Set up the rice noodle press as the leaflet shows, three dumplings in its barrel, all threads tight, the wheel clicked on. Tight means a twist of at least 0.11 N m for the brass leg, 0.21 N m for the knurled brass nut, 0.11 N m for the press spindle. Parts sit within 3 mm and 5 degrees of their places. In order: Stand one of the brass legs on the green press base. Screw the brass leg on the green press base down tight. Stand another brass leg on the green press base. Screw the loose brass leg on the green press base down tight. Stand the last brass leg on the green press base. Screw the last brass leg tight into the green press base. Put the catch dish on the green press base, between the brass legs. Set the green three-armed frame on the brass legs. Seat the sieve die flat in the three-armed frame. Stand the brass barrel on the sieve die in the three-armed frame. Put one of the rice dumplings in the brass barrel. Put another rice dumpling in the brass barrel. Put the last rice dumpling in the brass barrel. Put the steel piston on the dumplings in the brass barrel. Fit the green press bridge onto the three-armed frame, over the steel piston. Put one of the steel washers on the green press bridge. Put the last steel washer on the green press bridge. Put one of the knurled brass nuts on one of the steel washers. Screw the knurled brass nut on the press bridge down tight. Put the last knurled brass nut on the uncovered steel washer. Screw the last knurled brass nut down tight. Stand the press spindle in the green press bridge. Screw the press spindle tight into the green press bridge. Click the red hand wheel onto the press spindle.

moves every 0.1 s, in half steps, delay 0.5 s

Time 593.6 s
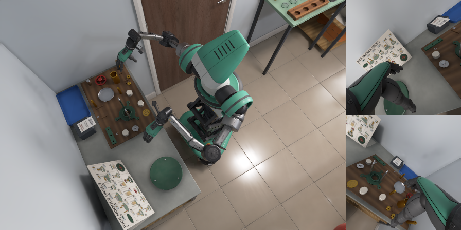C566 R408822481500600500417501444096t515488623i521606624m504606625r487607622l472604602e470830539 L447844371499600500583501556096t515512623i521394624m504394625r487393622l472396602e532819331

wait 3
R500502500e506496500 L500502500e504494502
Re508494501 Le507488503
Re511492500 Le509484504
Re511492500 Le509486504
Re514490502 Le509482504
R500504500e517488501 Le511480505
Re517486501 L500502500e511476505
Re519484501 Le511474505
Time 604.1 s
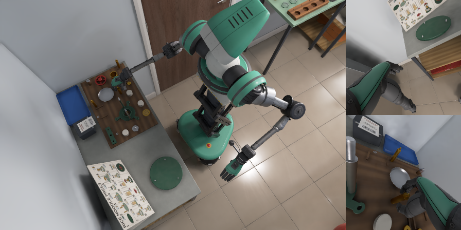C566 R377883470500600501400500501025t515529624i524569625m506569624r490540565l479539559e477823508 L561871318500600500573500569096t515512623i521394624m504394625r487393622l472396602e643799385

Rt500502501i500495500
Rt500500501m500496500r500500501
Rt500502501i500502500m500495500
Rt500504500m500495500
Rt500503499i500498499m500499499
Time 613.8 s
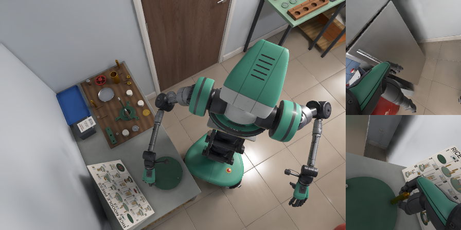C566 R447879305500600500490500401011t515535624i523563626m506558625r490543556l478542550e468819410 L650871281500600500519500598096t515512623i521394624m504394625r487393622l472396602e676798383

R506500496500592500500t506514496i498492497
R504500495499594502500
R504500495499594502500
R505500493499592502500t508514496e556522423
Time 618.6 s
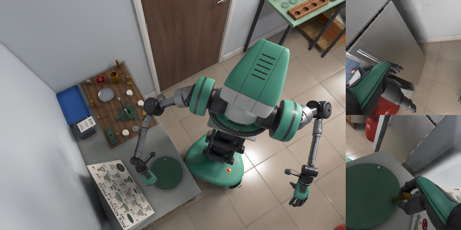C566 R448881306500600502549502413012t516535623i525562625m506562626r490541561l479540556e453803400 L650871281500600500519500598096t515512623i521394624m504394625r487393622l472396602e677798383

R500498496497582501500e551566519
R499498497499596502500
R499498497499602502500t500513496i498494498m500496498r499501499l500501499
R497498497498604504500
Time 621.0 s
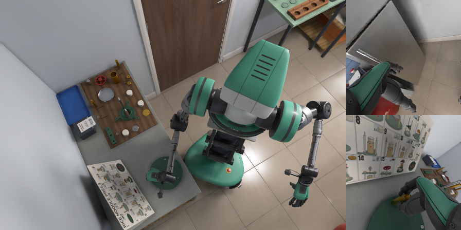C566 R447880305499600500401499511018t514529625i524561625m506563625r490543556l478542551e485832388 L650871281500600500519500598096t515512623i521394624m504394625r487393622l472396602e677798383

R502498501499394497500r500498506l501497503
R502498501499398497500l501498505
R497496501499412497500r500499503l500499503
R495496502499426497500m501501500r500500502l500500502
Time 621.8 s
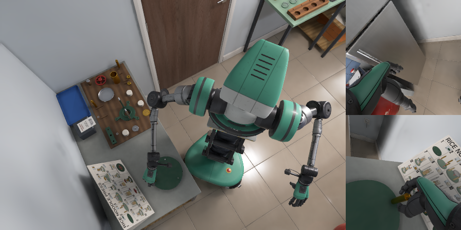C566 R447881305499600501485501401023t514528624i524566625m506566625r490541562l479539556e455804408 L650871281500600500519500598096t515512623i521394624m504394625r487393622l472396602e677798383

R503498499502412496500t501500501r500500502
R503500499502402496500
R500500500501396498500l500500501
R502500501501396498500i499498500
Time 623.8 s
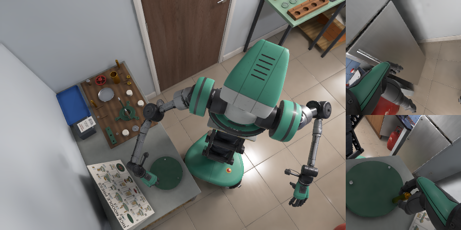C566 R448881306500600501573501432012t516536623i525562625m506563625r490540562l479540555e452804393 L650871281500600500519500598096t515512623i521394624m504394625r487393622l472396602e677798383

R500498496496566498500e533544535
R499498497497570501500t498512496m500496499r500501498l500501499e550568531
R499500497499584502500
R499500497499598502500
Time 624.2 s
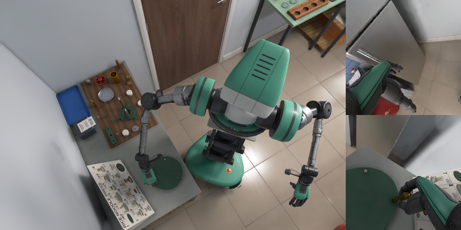C566 R448881306500600502520502402012t517535624i524562626m506562625r490541559l479540553e450797404 L650871281500600500519500598096t515512623i521394624m504394625r487393622l472396602e677798383

R499500497498604504500t500513496i498494498m500495498r499501499l500501499
R497500497498606504500
R497500497501606503500
R496500498501606503500e572552415
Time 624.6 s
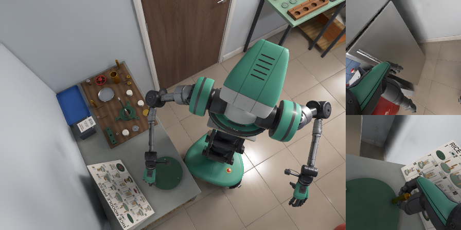C566 R448881305501600501466501406012t515534624i524560625m506561625r490542557l478541552e459810410 L650871281500600500519500598096t515512623i521394624m504394625r487393622l472396602e676799383

R496500498501606503500
R496500498501604503500
R496500500500604504500
R497500501501598503500e525492402
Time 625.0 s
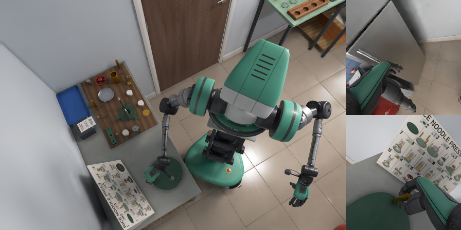C566 R447880305501600500409501458012t514534624i524560625m506561625r490543556l478542551e478828401 L650871281500600500519500598096t515512623i521394624m504394625r487393622l472396602e676798383

R497498501501562503500t503513496
R497498501501522503500
hold
R498498504500500500500
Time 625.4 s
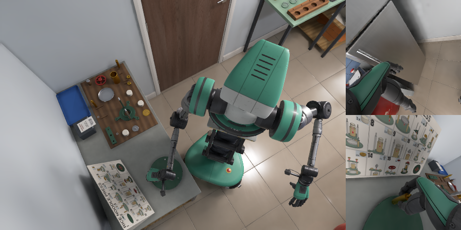C566 R447881305500600500406501534012t514534624i523560625m506561625r489543556l478542551e491833380 L650871280500600500519500598096t515512623i521394624m504394625r487393622l472396602e676798383

Rt502511497i499495499m500497499
R497500501500498500500t500504499i500498500m500499500
R497500501500490500500t499500500i500501500m500501500
R497500501500454500500t499499500m500502500
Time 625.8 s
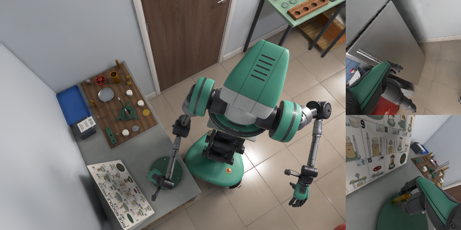C566 R447881305500600500419500559012t514533624i523560625m506561625r489543556l478542551e492832372 L650871280500600500519500598096t515512623i521394624m504394625r487393622l472396602e676798383

R499500502500414500500t500499500i500502500m500503500
R499500502501396498500t500498500i500503500m500503500e450494605
R501500503501394498500t500498499i500503500m500503500
R502500501500394500500t499498499
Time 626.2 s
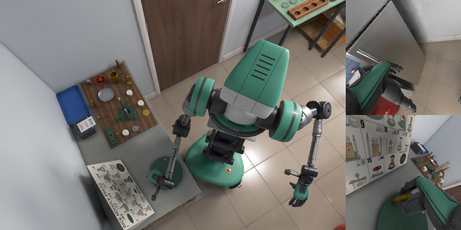C566 R447881305500600500417500556014t515532625i524561625m506562625r489543556l478542551e491832373 L650871280500600500519500598096t515512623i521394624m504394625r487393622l472396602e676798383

R502500501498392499500e428448589
R502498501499392497500
R502498501499394497500t500499500i500501500r500500503l501498503
R501498498499396497500r500499504l501497504
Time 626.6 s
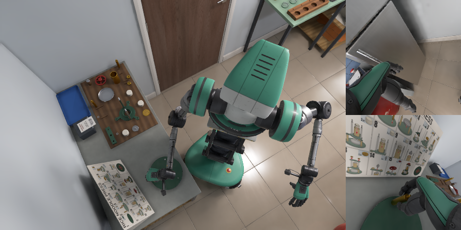C566 R447881305500600501400500491021t515529625i524564625m506565625r489543556l478542551e482831393 L650871281500600500519500598096t515512623i521394624m504394625r487393622l472396602e677798383

R500496500499400497500t501500500i500501500r500498507l500499504
R496494500496412498500i500501500r500499504l500499502
R496496500496426498500r500500504l500500502
R496496500498432499500r500500502
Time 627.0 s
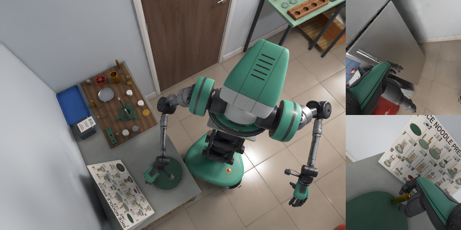C566 R447881305500600501437501423023t514528624i524565625m506566625r490543556l478542551e466818408 L650871281500600500519500598096t515512623i521394624m504394625r487393622l472396602e677798383

R496496500500432500500r500500502l501500502
R497498501501428498500r500500502
R500500500501422498500l501500502
R503500499501412498500
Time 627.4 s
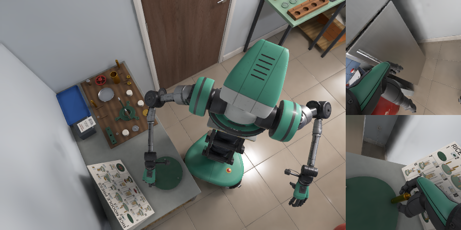C566 R447881305499600501498501400024t515527624i524566625m506566625r490541562l478540555e453801407 L650871281500600500519500598096t515512623i521394624m504394625r487393622l472396602e676798383

R503500499501402498500r500499501l500500502
R503500499501396498500i500498500
R502500501503394499500i500498500
R500500500502394501500
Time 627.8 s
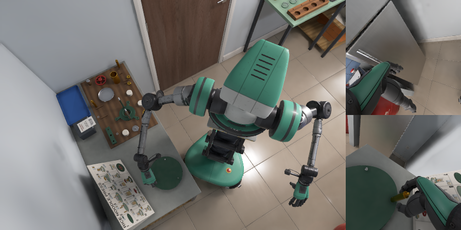C566 R447881305499600501551501414025t515528624i524568626m506566625r490541565l479540558e452802400 L650871281500600500519500598096t515512623i521394624m504394625r487393622l472396602e676798383

R500498500502402501500t500501501i500497500e520478394
R500496500504442502500t500507501i500495500
Rt500504500i500495500
R499502502501502503500t500506500i500494500
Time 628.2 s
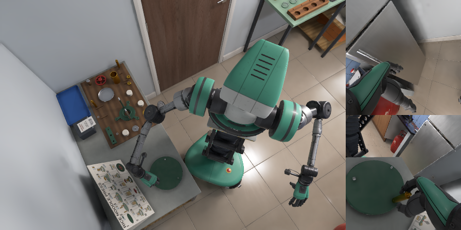C566 R447881305500600499596499473024t515528624i524566625m506566625r490540566l478540559e456807379 L650871281500600500519500598096t515512623i521394624m504394625r487393622l472396602e676798383

R497502501499514502500t500503499i500498499m500498499
R497502501499550502500t501507498i499497499m500496499r500500498l501500499
R498502499500584500500t501507498r500500497l501500497
R496500498498600499500t501507498i499496499m500496499
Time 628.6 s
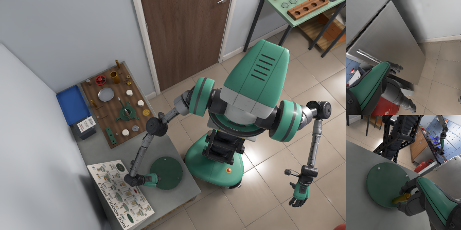C566 R447880305501600500598499518018t515532625i524562626m506566625r490540566l478540560e459804365 L650871280500600500519500598096t515512623i521394624m504394625r487393622l472396602e676798383

R496498498497604501500t501507498i499495498m500495498r500500497e476490611
R494498498497606503500t500508498i499493498m500494498r500500497l501500498
R494498498497604503500t500509497i498492497l501500498
R493498497496590500500r500500497l500500498
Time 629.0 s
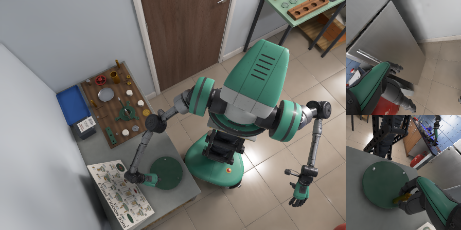C566 R447881305500600501599500483013t515535624i524561626m506565625r490540564l479540558e456805376 L650871280500600500519500598096t515512623i521394624m504394625r487393622l472396602e676798383

R492498494496578500500m500494498l500500498
R493496495497572501500r500501497l500500498e493478532
R495496496497568501500t498510496l500501498e509504532
R498498495496566500500r500501498l500501498e529540534
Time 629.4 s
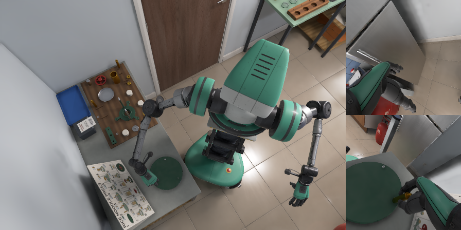C566 R448881306499600502558502419012t516537624i525562626m506565625r490540561l479540555e451802397 L650871281500600500519500598096t515512623i521394624m504394625r487393622l472396602e677798383

R498498495497570503500e550566531
R497498497499584502500
R497498497499598502500t500512496i499495498m500497498r500501499l500501499
R495500496500604504500
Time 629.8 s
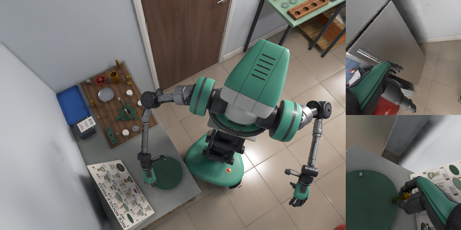C566 R448881306501600502507502400012t517535624i524561625m506563625r490540558l479540553e451799406 L650871281500600500519500598096t515512623i521394624m504394625r487393622l472396602e677798383

R494498498500604504500
R494498498500604504500i499495499r500502499
R494498498500606504500e571552417
R494498500501606503500
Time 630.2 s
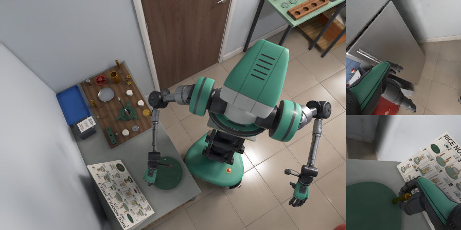C566 R448881305502600500448501415012t515535624i524560625m506563625r490541557l478541552e464815410 L650871281500600500519500598096t515512623i521394624m504394625r487393622l472396602e676798383

R494498500501604503500
R495498502501604503500
R497498503501598503500e526492400
R498498504504562502500
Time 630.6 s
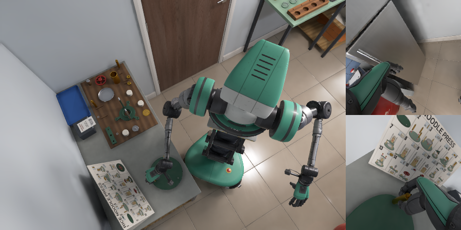C566 R447881305501600499403501477012t515534624i524560625m506563624r490543556l478542551e481830397 L650871281500600500519500598096t515512623i521394624m504394625r487393622l472396602e676798383

R498496504504522502500
hold
hold
R498498504500498500500t501510497i499497499m500498499
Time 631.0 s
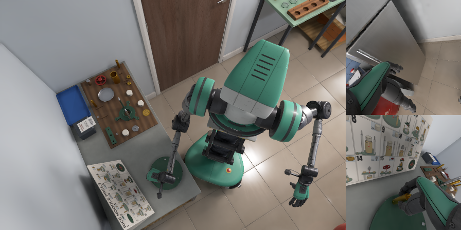C566 R447881305500600499414501550012t514534624i524559625m506563624r490543556l478542551e491832376 L650871280500600500519500598096t515512623i521394624m504394625r487393622l472396602e676798383

R498498504500490500500t500503499i500499500m500499500
R498498504502454501500t500499500i500501500m500501500
R498498504502416501500t500499500i500501500m500502500e464504587
R498500504501398498500t499499500i500502500m500503500
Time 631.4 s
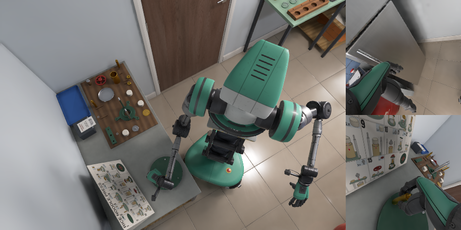C566 R447881305500600500419500559012t514534624i524559625m506563624r490543556l478542551e492832372 L650871280500600500519500598096t515512623i521394624m504394625r487393622l472396602e676798383

R500500504501392498500t499499499i500503500m500503500
R501500503501392498500m500501500e436466601
R502500501501394498500i500502500m500499500
R501500498499394497500t499500500m500498500
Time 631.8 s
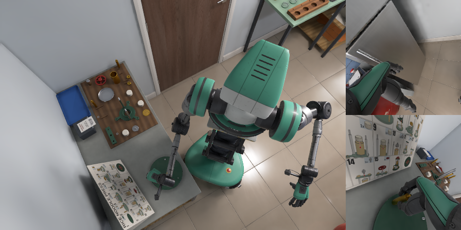C566 R447881305499600500405499530016t515531624i524560625m506564624r490543556l478542551e488832382 L650871280500600500519500598096t515512623i521394624m504394625r487393622l472396602e677798383

R500498500498394499500m500498500e418418557
R499496502498396499500
R499496502499398497500t500501500
R497496501499412497500t501499500i500502500m500501500r500498504l500499503
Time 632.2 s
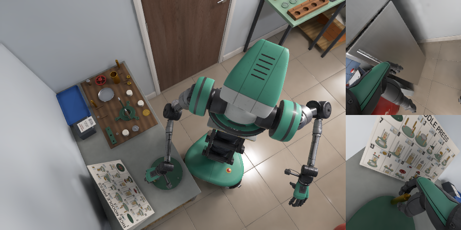C566 R447881305500600501412500453020t514529623i524563625m506566624r490543556l478542551e475826402 L650871281500600500519500598096t515512623i521394624m504394625r487393622l472396602e677798383

R493496501498426499500i500503500m500502501
R493498501500432500500r500498507l501498506
R494498500500432500500t501499500l500500503
R498500499501428498500l500500503
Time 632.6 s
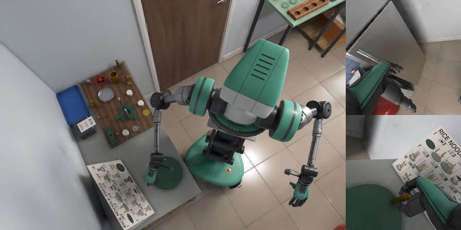C566 R447881305499600501470501404019t514529624i524563625m506564624r490543556l478542551e458807409 L650871281500600500519500598096t515512623i521394624m504394625r487393622l472396602e676798383

R500500500501424498500i499500500r500500502l500500502
R502500501501412498500i499499500r500500502
R502500501501400498500l501499502
R503500499501396498500t500499501
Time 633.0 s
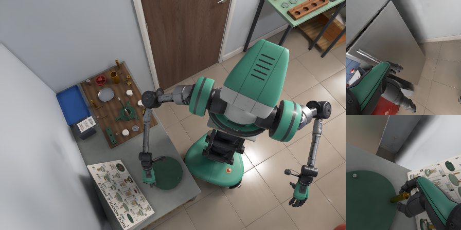C566 R447881305499600501524501403023t515528624i524567625m506566625r490541562l478540556e451799404 L650871281500600500519500598096t515512623i521394624m504394625r487393622l472396602e676798383

R501500498503396499500i500498500
R500500500504394502500
R500498500504402502500t500503500i500497500m500498500r500500501e520480394
R499498502504440502500t500506500i500495500m500496500
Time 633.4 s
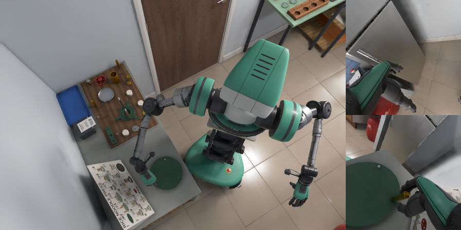C566 R447881305500600500578500438024t515528624i524567625m506566625r490541565l478540558e454805391 L650871281500600500519500598096t515512623i521394624m504394625r487393622l472396602e676798383

Ri500495500m500496500
R497500503501502503500t500505500i500495500m500501500
R497500503499516502500t500501500i500499500m500499500
R497502501500550500500t500505498i499497499m500497499r500500499
